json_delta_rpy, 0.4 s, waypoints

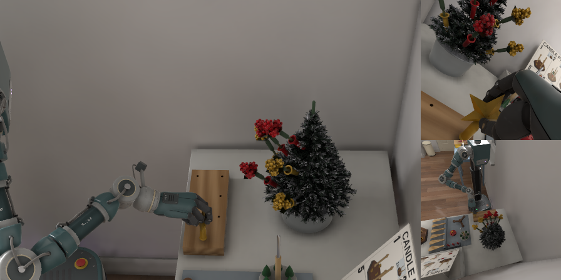R 541 -261 122, 45 -11 -88, 86 -20 47, 17, tips 15 31 124, 24 63 126, 6 63 125, -10 40 66, -21 39 59. Camera 466 -1380 1530, 7 70 -71, 98 -17 -6

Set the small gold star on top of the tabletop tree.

{"arm": {"position": {"x": -0.2, "y": -0.5, "z": -1.0}, "rotation": {"roll": -0.5, "pitch": -0.1, "yaw": -0.4}, "grip": 0.01, "thumb": {"thumb_x": 0.4, "thumb_y": 9.3, "thumb_z": -2.9}, "index": {"index_x": -0.7, "index_y": -4.9, "index_z": -1.2}, "middle": {"middle_x": 0.0, "middle_y": -3.8, "middle_z": -1.4}, "ring": {"ring_x": 0.0, "ring_y": 0.0, "ring_z": -2.0}, "little": {"little_x": 0.5, "little_y": 0.2, "little_z": -0.8}}}
